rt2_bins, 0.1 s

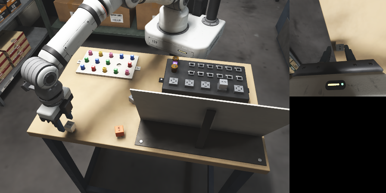R 792 -24 58, 0 0 -100, -97 -26 0, 42. Base. Camera 1002 433 679, -54 -36 -76, -53 85 -2

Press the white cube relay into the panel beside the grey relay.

0 126 129 123 128 128 127 159 128 128 128
